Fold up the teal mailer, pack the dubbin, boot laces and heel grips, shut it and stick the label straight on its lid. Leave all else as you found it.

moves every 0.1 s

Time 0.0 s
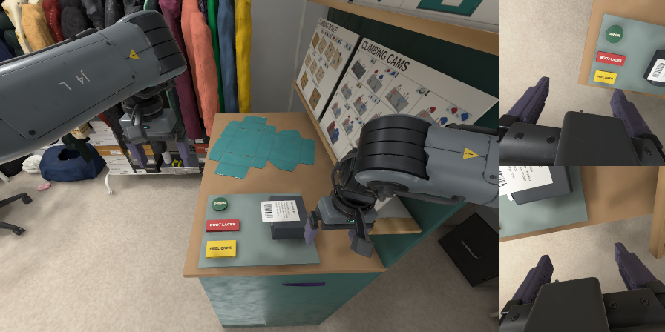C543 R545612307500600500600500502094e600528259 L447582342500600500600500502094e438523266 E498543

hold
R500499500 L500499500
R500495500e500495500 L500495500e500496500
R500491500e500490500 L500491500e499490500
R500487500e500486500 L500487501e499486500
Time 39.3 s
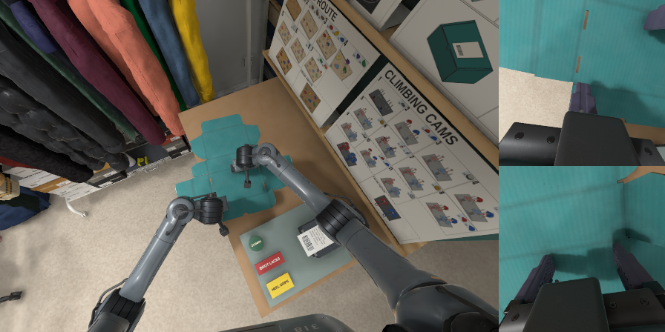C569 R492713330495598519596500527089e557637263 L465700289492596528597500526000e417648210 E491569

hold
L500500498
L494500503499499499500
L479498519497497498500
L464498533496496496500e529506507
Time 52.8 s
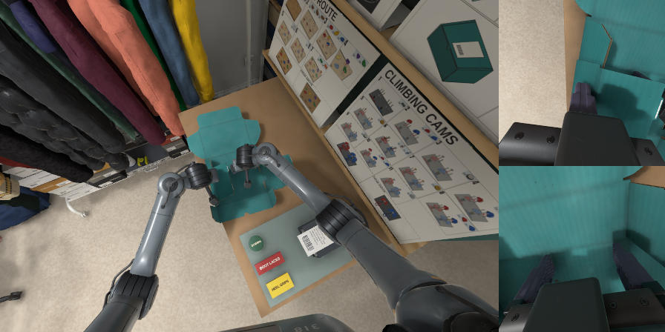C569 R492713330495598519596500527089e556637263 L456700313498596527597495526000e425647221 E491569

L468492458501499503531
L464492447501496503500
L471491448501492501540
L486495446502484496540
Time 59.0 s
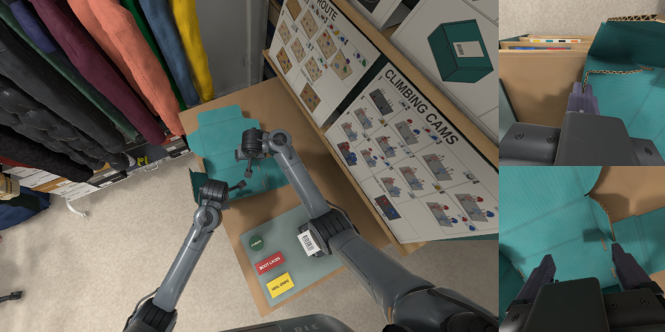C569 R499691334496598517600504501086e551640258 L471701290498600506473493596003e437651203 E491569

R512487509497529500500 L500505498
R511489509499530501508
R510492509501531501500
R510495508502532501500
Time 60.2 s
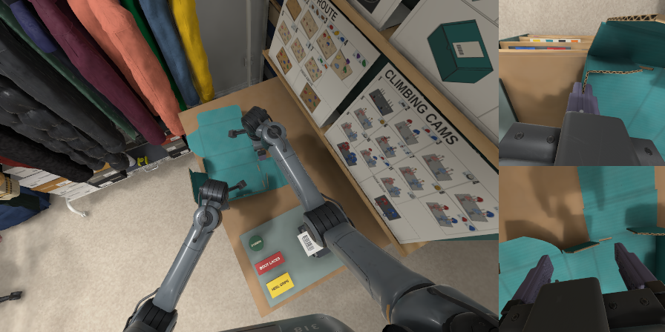C569 R509688343512599506520504402094e547636262 L471701290498600506473493596003e437651203 E491569

R501501499500501500500
hold
R500502500
R499512500 L500505499497499499500
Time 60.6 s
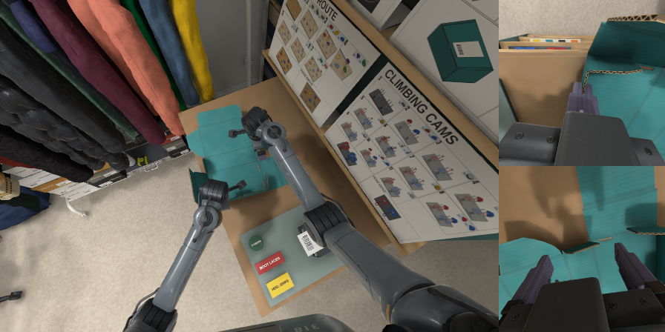C569 R509689343512599506519504402094e547636262 L471701290498600506473494596003e437651203 E491569

R499522501
R500526501e502496507 L499506499496499499500
R499525500 L499506499
R500521499
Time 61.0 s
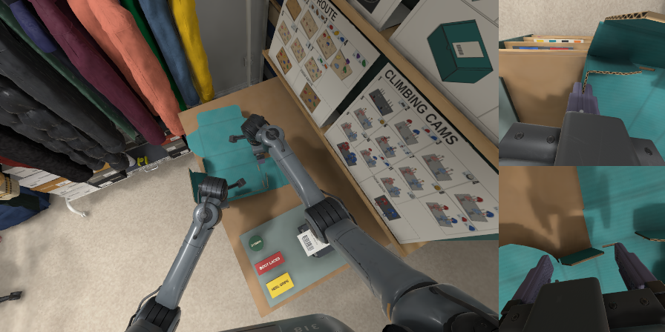C569 R508700344512599506519504402094e548635264 L471701291499600503473497596003e439651204 E491569

R500516498 L500506498
R502508495
R503501489
R503494486499501502500
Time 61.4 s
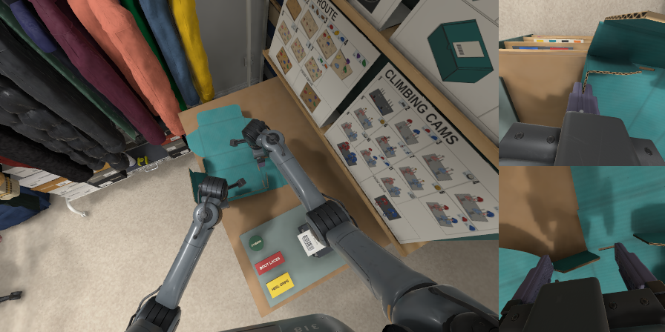C569 R509702341511599507519504402094e549636262 L471701291499600503473497596003e440651204 E491569

R502490484497501503500
R503490482496501504500
R504492481496500505500
R505494479497498504500
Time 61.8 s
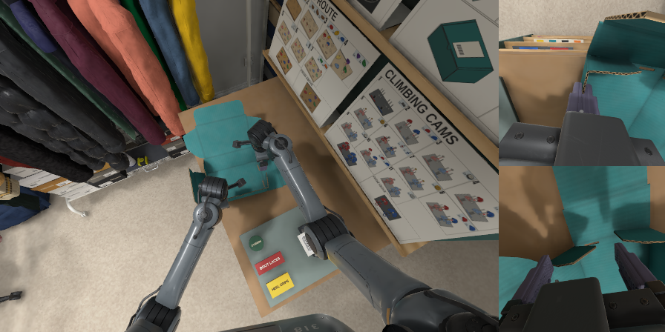C569 R510697334504600503518502402094e549641254 L471701291499600503473497596003e440651204 E491569

R504495479497497503492
R505497481496496502500
R506499482496495502484
R506502483497496501500
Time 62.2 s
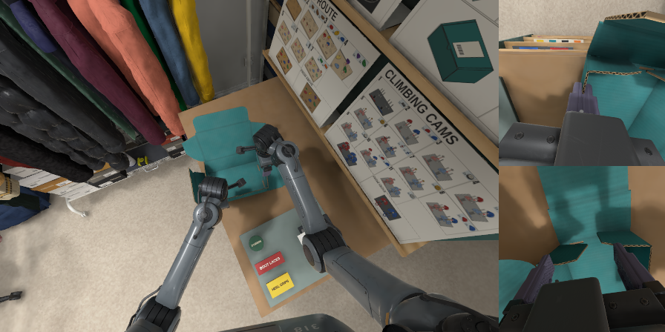C569 R512695328501600500524500403091e547644246 L471701291499600503473497596003e440651204 E491569

R505504483498497500471
R504506485499498500500
R504507487500499500500
R503506492
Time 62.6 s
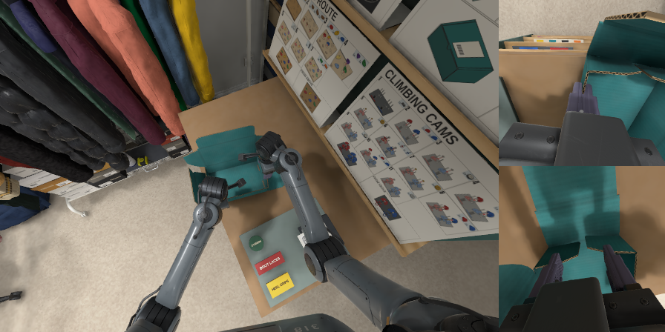C569 R513697322500600500527500404062e548647241 L471701291499600503473497596003e440651204 E491569

R501505496500500500500
R501505498
R500506498
R498507497
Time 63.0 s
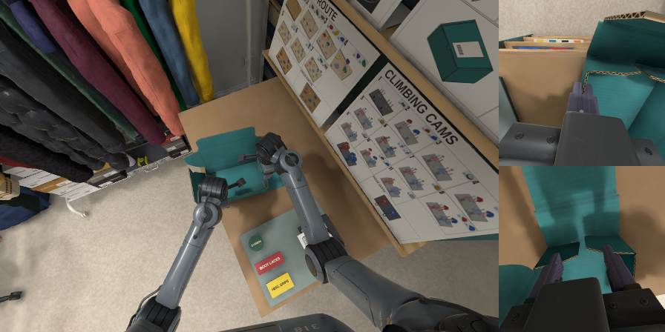C569 R513697322500600501527501404061e549647240 L471701291499600503473497596003e440651204 E491569

R496507496
R494508495
R493509495
R495509495
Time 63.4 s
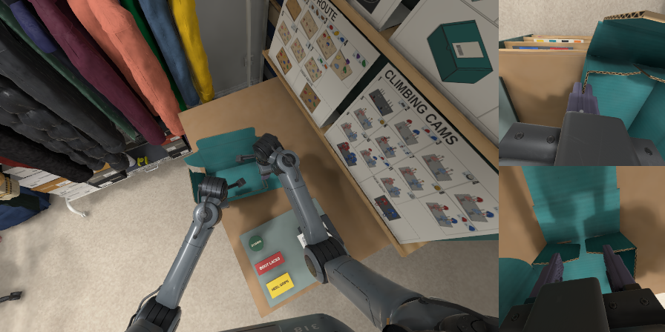C569 R511697322500600501526501404061e548647240 L471701291499600503473497596003e440651204 E491569

hold
hold
hold
L500503497
L500500496499499500527
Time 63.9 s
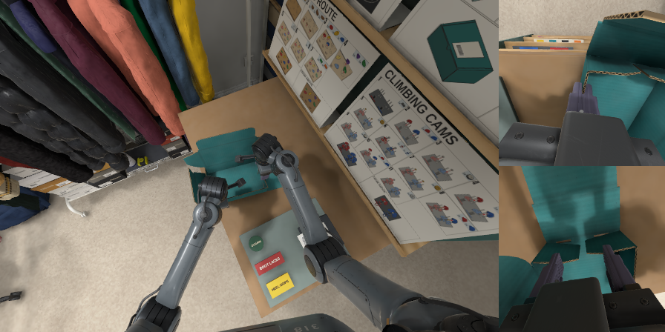C569 R510697321500600501527501404061e548647240 L471701291499600503473497596003e440651204 E491569

L502498490
L502493484500501500534
R500509497 L496478483507506503500
L489465483514512506531
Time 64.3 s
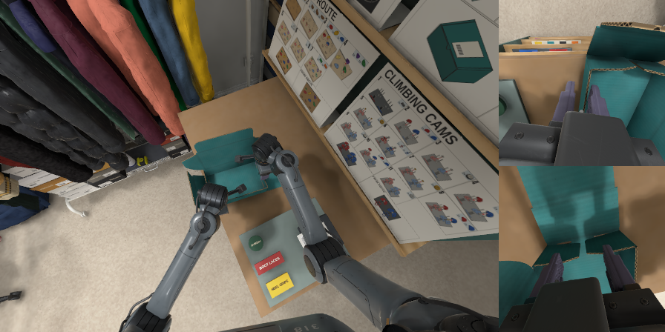C569 R510697321500600501527501404061e548647240 L470695285496599511478489597030e434651201 E491569

L482475476512520506500
L478492469507527506509
L473502470503530507500
L469504477501530508508
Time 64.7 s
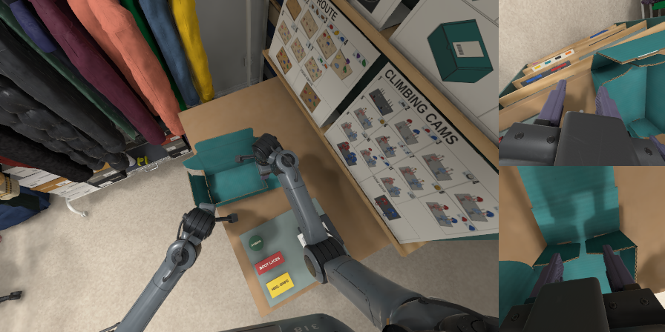C569 R510697321500600501527501404061e548647240 L459691274494597523519479596053e416647187 E491569

L466505483500530508500
L463505487500530508509
L462505489500529509500
L461505491500529509507
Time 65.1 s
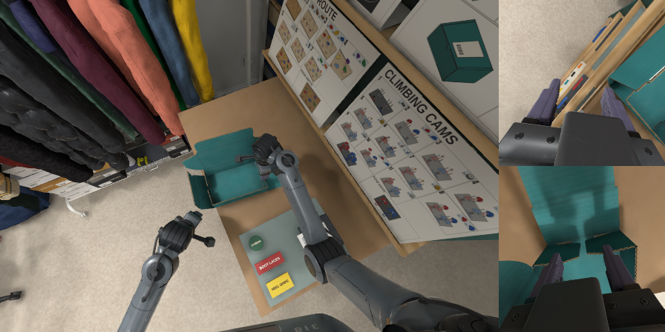C569 R510697321500600501527501404061e548647240 L443693269492596527562484577069e417644170 E491569

L461506498500529509500
L463508506499529509500
L468510525500525508500
L476513542501519507500
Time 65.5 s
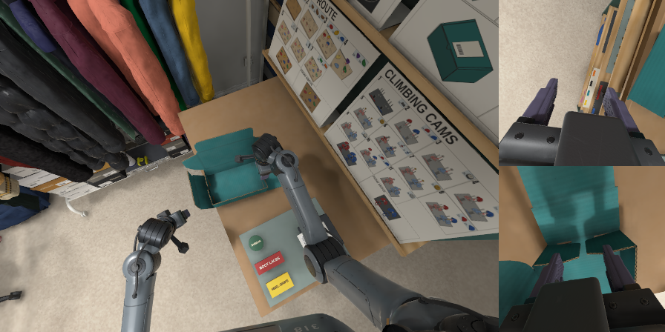C569 R510697321500600501527501404061e548647240 L429697276493595530588492546070e432646167 E491569

L480514553501516506500
L485513554501514506500
L502512550502511505500
L514510540503508504500
